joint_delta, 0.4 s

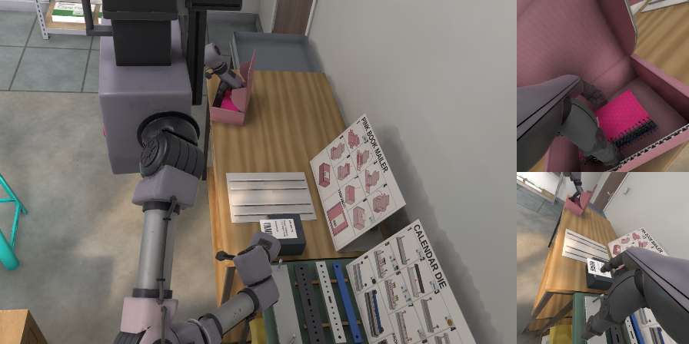R joints -37 63 125 -100 35 134, 263 -225 1002, 8 12 -99, 53 84 14, 65, tips 15 -8 124, 25 100 126, 5 43 74, -11 40 66, -27 38 59. L joints 5 49 27 -71 55 80, 362 645 843, 0 0 -100, -93 36 0, 96, tips 15 8 124, 26 -103 125, 5 -104 125, -11 -40 66, -27 -38 60. Torso joints 578. Base. Camera -7 -812 2039, 24 63 -73, 97 -21 14

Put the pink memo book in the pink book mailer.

R500500500500500500499t500500500i500500500m500500500r500500500l500500500 L439534591522487563499t501503499i500500500m500499500r500499499l500500499
